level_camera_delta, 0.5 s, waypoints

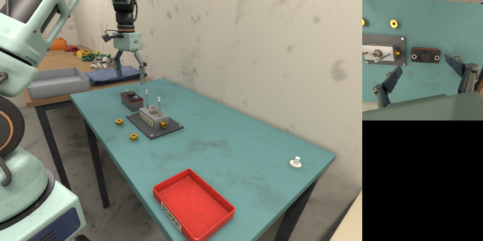R -204 241 806, 0 100 0, -83 0 56, 129. Base. Camera 1220, 1 47 88, 100 -3 0

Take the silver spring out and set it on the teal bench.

R565474418500414500500 B500500500
